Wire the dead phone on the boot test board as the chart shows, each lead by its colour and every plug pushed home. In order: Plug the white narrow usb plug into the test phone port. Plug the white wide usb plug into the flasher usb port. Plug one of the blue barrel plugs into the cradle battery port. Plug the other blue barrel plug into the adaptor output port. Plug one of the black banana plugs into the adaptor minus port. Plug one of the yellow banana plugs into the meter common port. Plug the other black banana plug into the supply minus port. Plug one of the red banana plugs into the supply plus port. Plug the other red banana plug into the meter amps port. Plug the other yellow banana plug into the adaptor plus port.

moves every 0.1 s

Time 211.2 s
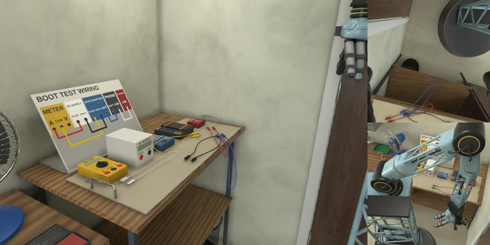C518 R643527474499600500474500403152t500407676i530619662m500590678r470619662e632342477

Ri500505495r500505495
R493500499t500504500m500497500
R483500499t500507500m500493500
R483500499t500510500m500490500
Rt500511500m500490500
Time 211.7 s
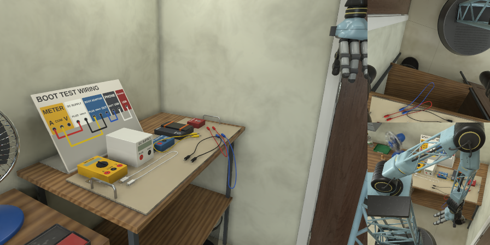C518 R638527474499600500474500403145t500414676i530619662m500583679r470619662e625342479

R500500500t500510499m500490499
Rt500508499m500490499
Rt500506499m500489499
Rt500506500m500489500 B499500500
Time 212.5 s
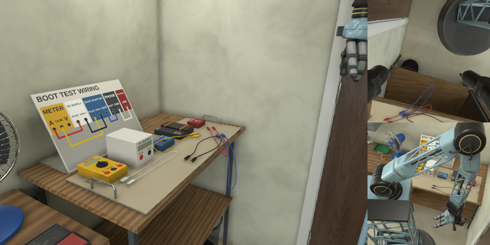C518 R646527472500600500474500403101t500432676i530619662m500556678r470619662e633342477

Rt500509500m500488498 B448500500
Rt500509500m500488493 B451500500
Rt500509500m500488488 B459500501
R498499500t500509500m500489485 B472500501
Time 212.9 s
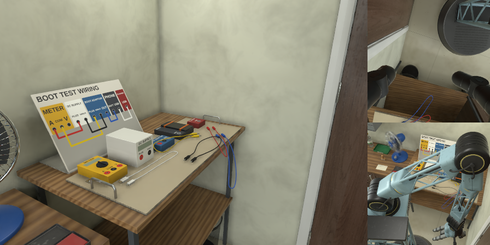C518 R667527466499600500474500403075t500442676i530619662m500541671r470619662e654342471

Rt500509500m500490489 B487500500
Rt500510496m500490494
Rt500511491m500490498
Rt500511486m500490499
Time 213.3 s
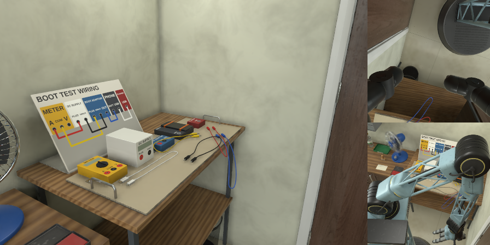C518 R669527466499600500474500403051t500454673i530619662m500528660r470619662e657342470

Rt500511485m500495500
Rt500510489m500495500
Rt500508494m500496500
Rt500507499
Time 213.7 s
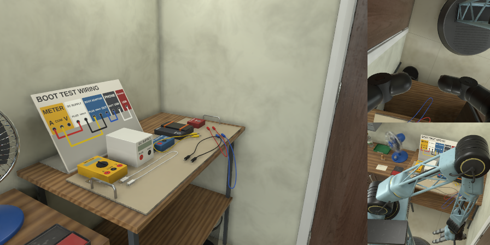C518 R670527465499600500474500403030t500467657i530619662m500521660r470619662e657342470

Rt500506501
Rt500506501
Rt500506500
Rt500505500
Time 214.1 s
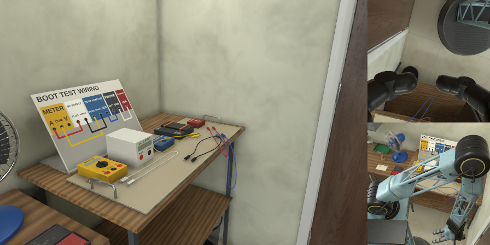C518 R670527465499600500474500403022t500474658i530619662m500519660r470619662e657342470

Rt500505500
Rt500500499m500498500
R499500501t500502499i500503497m500494498r500503497
R498499502500501500500t500502500i500505495m500500501r500505495
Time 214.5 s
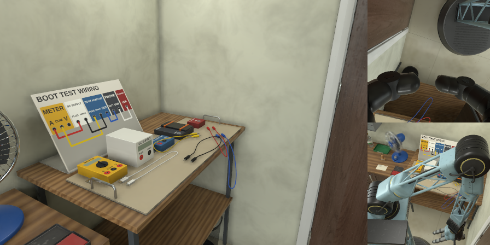C518 R669527466499600500474500403017t500477657i530619662m500517659r470619662e657342470

R497499503500502499500t500502499i500505496m500498499r500505496
R496499505500503499500t500501500i500505496m500503501r500505496
R494499507500504499500i500505496r500505496
R493498509501505499500i500504496r500504496
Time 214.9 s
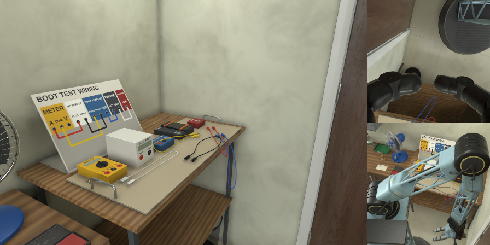C518 R668526467500600500471500404015t500478657i530622660m500517659r470622660e655341470

R491498509501505499500
R489498510501506499500
R488497512501507499500i500504496r500504496
R486497513501508498500e480497501
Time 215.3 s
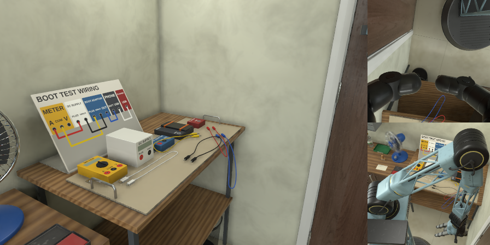C518 R664525472502600501462502407017t500478657i530621660m500519660r470621660e649340471

R484496514501509498500e477497501
R482496515501509498500e477497500
R480496516501510499500e477497499
R479495516502510499500e477497498
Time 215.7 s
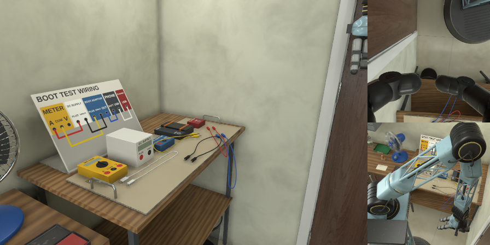C518 R656524479505600502448504415017t500478657i530621660m500519660r470621660e640339471

R476495516502511499500e476496498
R473495515502512499500e474496497
R471494515502512499500
R469493515502513499500
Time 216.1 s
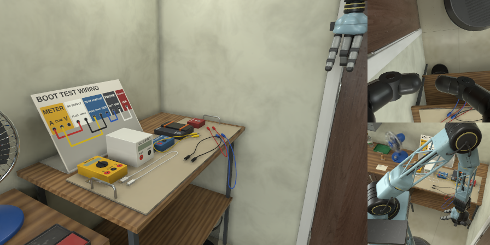C518 R644521486507600504434508425017t500478657i530621660m500519660r470621660e629337469

R467493514503513499500
R465493512503513500500
R462493512502514500500
R461493510502514500500
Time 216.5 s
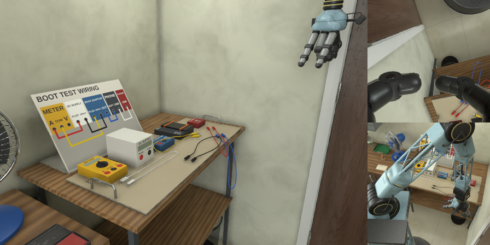C518 R629518492509599506420510441017t500478657i530621660m500519660r470621660e617335466

R460492508503514501500
R457492506503514501500
R456491504502514501500
R456491502502515502500
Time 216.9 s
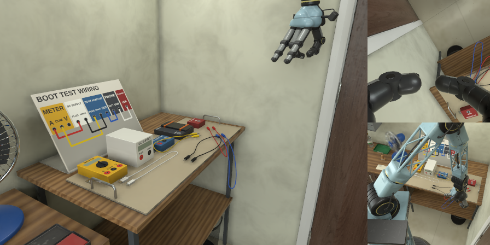C518 R610515495509599507409511461017t500478657i530621660m500519660r470621660e604333461

R455491501502515502500e478495487
R454492498502514502500e478495487
R453491495502514502500
R453491493501514503500
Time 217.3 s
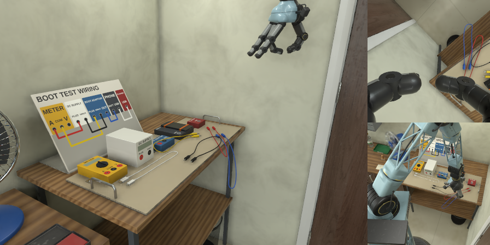C518 R590511494508599508402509483017t500478657i530621660m500519660r470621660e593331454

R454491491501514503500
R456491489500514503500
R456491487500513503500e483495484
R456491485500513503500e484496484
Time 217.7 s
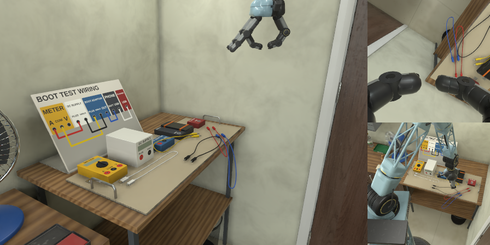C518 R570507489506600508400505505017t500478657i530621660m500519660r470621660e584329447

R458491484500513503500e485496484
R460491482500512502500e486496484
R462491481499511502500e487496484
R464492481499511503500e488497484
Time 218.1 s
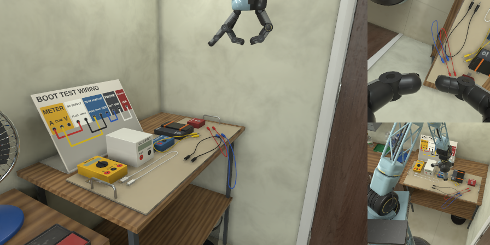C518 R552503482504600506403502523017t500478657i530621660m500519660r470621660e577327439

R466492481499510503500e489497485
R469493480499509502500e490497487
R471493481499509502500
R473493482499508502500
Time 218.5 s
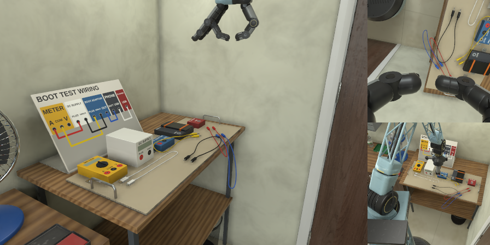C518 R538500473501600505407500538017t500478657i530621660m500519660r470621660e572326433

R475493482498508502500
R478494483498507502500
R481495485499506501500
R484496486499505501500
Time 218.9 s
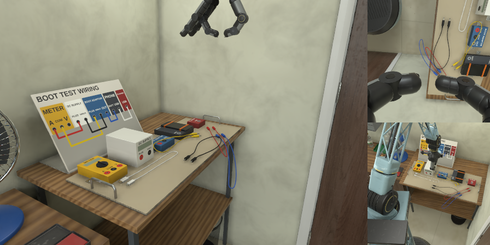C518 R528497466500600503412499548017t500478657i530621660m500519660r470621660e568325427

R486496487499504501500
R489497490499503501500
R492498493499503501500
R494498495
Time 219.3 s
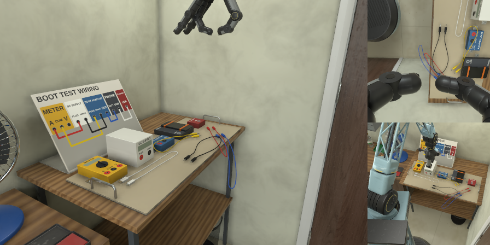C518 R523496461499600501415498553017t500478657i530621660m500519660r470621660e567324424

R496499497
hold
R500500499500501500500
hold
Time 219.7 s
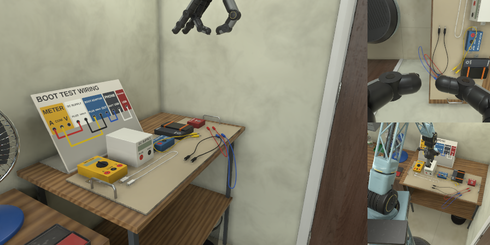C518 R522495460499600501416498554017t500478657i530621660m500519660r470621660e566324424

hold
hold
R500501500
R500504501e503504504
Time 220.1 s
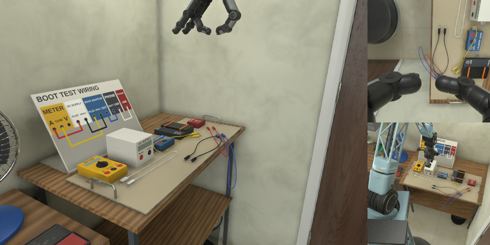C518 R522496460499600501416498554017t500478657i530621660m500519660r470621660e566324423

R500508500e504509504
R500511500e502512501
R500514500e500515500
R500518500e500518500
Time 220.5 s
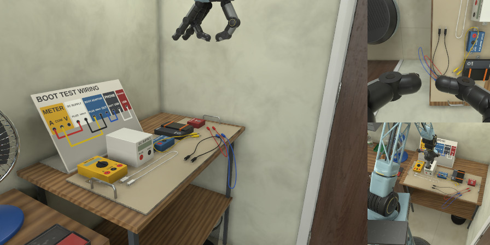C518 R522502460499600501416498554017t500478657i530621660m500519660r470621660e567329424

R501521500e500521500
R501524500e499523501
R500526500e497525502
R499525500e498524502
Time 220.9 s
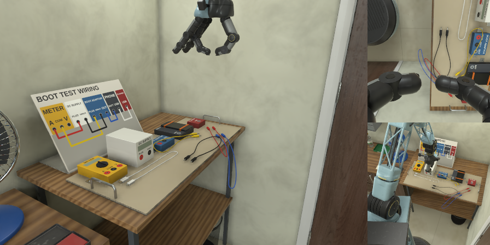C518 R522513460499600501416498554017t500478657i530621660m500519660r470621660e566339425

R500521500e500521500
R501519500e501520499
R500521500e500521500
R500522500e499522501
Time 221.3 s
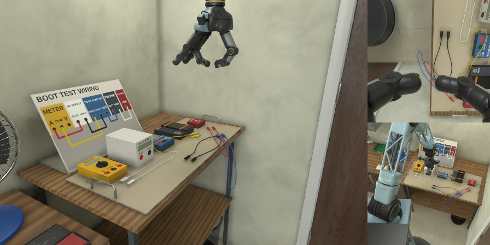C518 R522522460499600501416498554017t500478657i530621660m500519660r470621660e566349425

R500520500e500520500
R500518500e501519499
R500519500e500520500
R500520500e500520500
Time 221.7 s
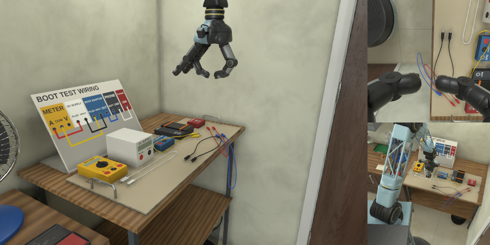C518 R522531460499600501416498554017t500478657i530621660m500519660r470621660e566358425

R500520500e500520500
R500519500e501520500
R500520500e500521500
R500521500e500521500
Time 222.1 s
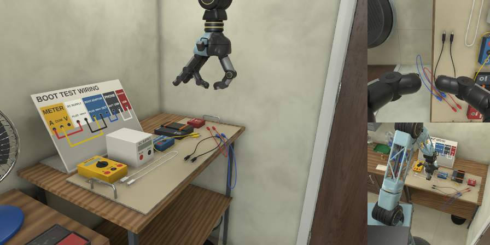C518 R522539460499600501416498554017t500478657i530621660m500519660r470621660e566366425

R500520500e500520500
R501519500e500519500
R501519500e500519500
R500519500e500520500
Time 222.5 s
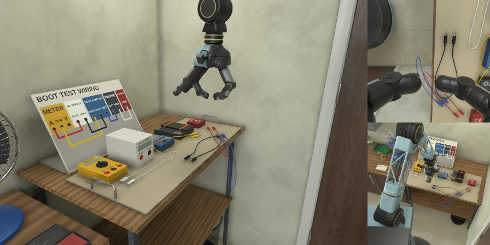C518 R522547460499600501416498554017t500478657i530621660m500519660r470621660e566375425

R500521500e500521500
R500520500e500521499
R500520500e500521500
R500521500e500521501
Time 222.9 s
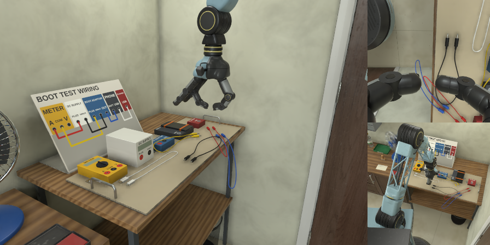C518 R522557460499600501416498554017t500478657i530621660m500519660r470621660e566384425

R500522500e499521501
R500519500e500519499
R500518500e501519499
R500520499e501520500
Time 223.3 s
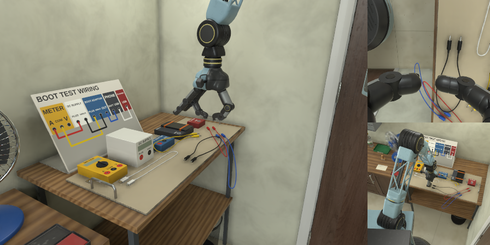C518 R522566460499600501416498554017t500478657i530621660m500519660r470621660e566393425

R500521500e500521500
R500520500e500521500
R500520500e500521500
R500520500e500520500
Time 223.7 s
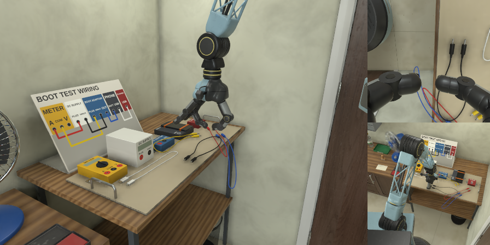C518 R522575460499600501416498554017t500478657i530621660m500519660r470621660e566402425

R500520500e500520500
R500519500e501519499
R500517500e502518498
R500513500e503516498
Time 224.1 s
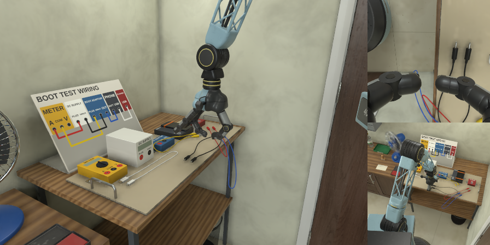C518 R522583460499600501416498554017t500478657i530621660m500519660r470621660e566411425

R500510500e502512499
R501507500e500507500
Re499503500
hold
